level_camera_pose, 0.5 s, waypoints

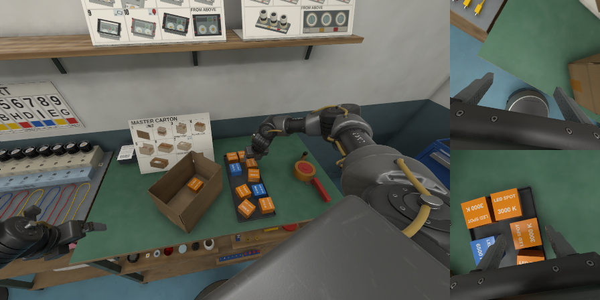R 152 678 608, -6 94 34, 99 0 17, 72. L -447 558 167, -6 94 32, 88 -10 46, 110. Base. Head -29 45. Camera 760, 0 71 70, 100 0 0
R538669402494594534599500517072 L388640292494594532588490546110 B500500500 E500500

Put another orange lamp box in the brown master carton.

R538679402494594534599500517072 L388640292494595532588490546110
